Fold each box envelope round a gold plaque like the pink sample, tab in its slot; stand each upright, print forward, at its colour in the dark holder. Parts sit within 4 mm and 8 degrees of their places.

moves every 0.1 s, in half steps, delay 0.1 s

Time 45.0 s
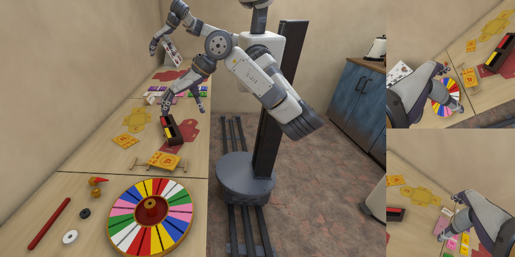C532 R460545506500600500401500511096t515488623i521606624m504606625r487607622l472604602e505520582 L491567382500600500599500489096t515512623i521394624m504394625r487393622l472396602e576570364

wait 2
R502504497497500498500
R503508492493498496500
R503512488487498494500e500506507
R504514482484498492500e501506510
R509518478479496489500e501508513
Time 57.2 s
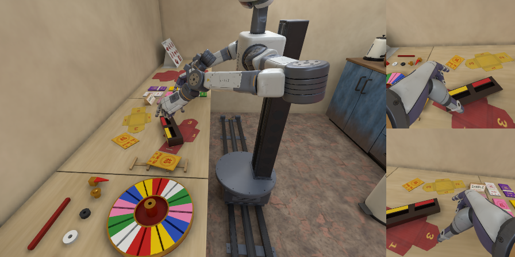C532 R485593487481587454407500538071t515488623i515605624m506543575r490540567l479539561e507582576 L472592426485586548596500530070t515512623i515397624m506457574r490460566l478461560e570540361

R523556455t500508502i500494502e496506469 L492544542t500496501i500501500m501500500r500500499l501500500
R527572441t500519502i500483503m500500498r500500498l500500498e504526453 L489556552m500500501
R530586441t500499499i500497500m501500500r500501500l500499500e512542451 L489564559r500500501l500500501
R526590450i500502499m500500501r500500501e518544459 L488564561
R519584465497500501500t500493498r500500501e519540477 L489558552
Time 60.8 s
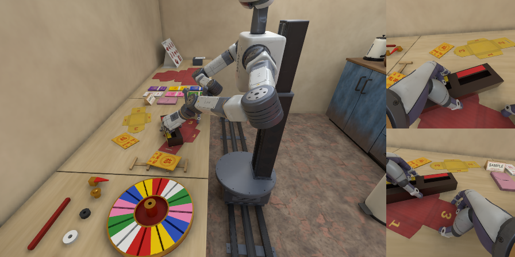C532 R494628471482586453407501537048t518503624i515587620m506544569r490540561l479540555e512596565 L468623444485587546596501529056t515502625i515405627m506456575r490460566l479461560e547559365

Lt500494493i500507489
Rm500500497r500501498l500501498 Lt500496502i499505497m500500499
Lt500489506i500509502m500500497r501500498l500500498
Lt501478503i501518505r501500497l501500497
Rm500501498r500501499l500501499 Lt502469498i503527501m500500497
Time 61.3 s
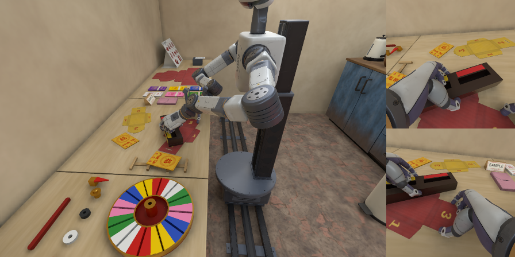C532 R493628471482586453407501537048t518502624i515587620m506544564r490541557l479541552e512596565 L469623444485587547596501529044t515494623i515413624m506456573r490460565l478461559e547558365

Li502528498m500500497r500500497l501499497
Lt502470492i502530496m500500497r500500497
Rr499501499 Lm500500497l500500498
L497502501m500500497r500500497l500500498
R498504499 L496498500m500500497l500500498
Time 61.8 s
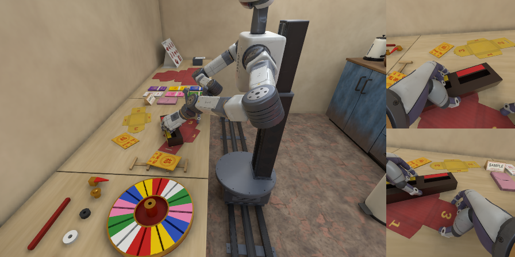C532 R493628471482586453407501537048t518503624i515587620m506545563r490542556l478542551e512596565 L469623444485587547596500529041t516491623i515413626m506456568r490460561l479460555e547558365

R497502498 L494494499
L494488499t501473492i503532496m501500497r500499497l500499498
R493502507502496501500e494488510 L498486496500496500500
R484502525501486503500e492478542 L499486490500492500500t501476493m500499498l500499498
R472502544501476503500e495470577 L501490484500490500500
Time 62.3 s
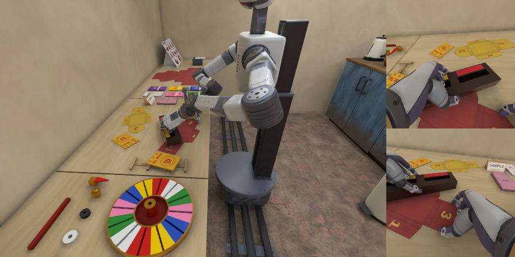C532 R492628471483587453407501535049t518502624i515587620m506545563r490542556l478542551e511594568 L468622443485587547595500531040t516488623i515409626m507456564r491459557l479459552e548558365

R461504558502466501500e500460602 L502492482502490501500m500499499r499499499l500499499
R455504564500460500500e506450612 L502494482500490500500
R453502565500458500500t495514500r500501500 L502496482500488500500
R452502562500458500500 L500496481500488500500r500498499
R451502559502458501500 L501498479500488500500
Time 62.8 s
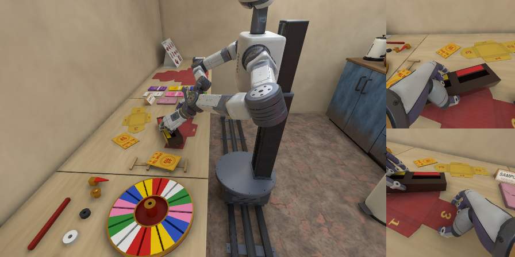C532 R483628485498587450400501505049t520502624i515587619m506545563r490543556l478542551e513582593 L468621439480587545592500540040t515488623i515410626m507455563r490458556l478458551e550556364

R451502556499458502500e511434568 L501498479500488500500
R450502554499458502500 L502498482500490500500
R449502551499458502500 L500498486500492500500
R453504546500458500500
R460502538500462500500t494514500e479404499
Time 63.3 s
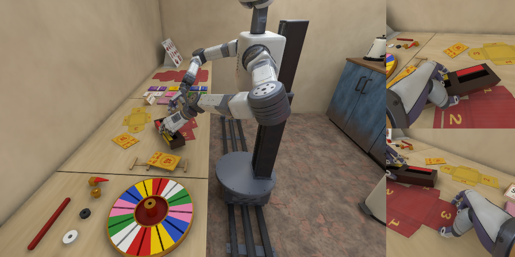C532 R473628497514587452404501473049t519502624i515587619m506545563r490543556l478542551e514568604 L468621435477587544588500547040t515488623i515410626m507455563r490457556l478458551e551555363

R464502532501470503500e474400481
R470500526501476503500e479420477
R471502524501480503500e490466486
R473502521499480502500e504520505
R477502518499478502500 L502500501
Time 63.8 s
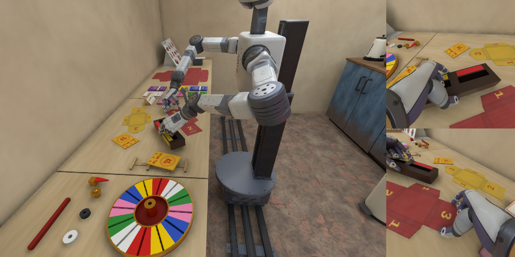C532 R465628504526587457414501450049t518502624i515587619m506545563r490543556l478542551e509549601 L468621434477587543588500548040t515488623i515410626m507455563r490457556l478458551e551555363

R484502514499482502500 L500504500
R493502507499490502500 L500510500
L501510498
L501508498
L500504500
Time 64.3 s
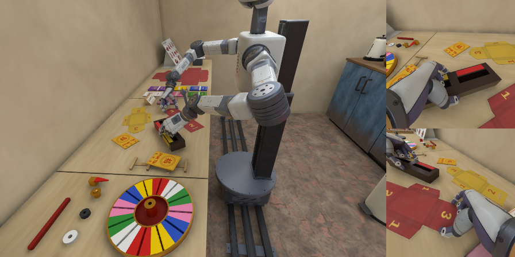C532 R462628507530587460420501440049t517502624i515587619m506545563r490543556l478542551e511557604 L468623434477587543588500548040t515488623i516410626m507455563r490457556l478458551e551555364

hold
Rt499514500 L500502500500498500500
Rt499508499 Lt501476492i502535496
L498500499500500500500
L498500499
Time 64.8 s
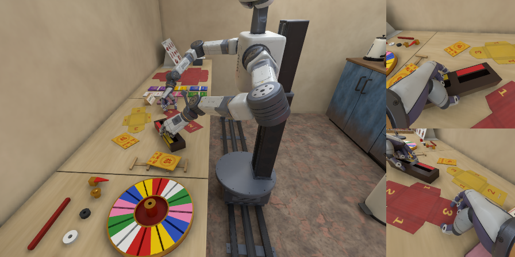C532 R462628507530587460420501440031t518514624i516575618m506545563r490543556l478542551e511557604 L468623435476587543588500548040t515488623i516410626m507455563r490457556l478458551e550556364

hold
Rt498502500
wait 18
Lt502476492i502536496
hold
hold
hold
hold
hold
hold
hold
hold
hold
hold
hold
hold
hold
hold
hold
hold
hold
R500502500t499500500i500501500m500500501 L498504499t502486498i501521500
R500498500t497494501i499508504m500499504r500499502l501499503 Lt500499500i500502500
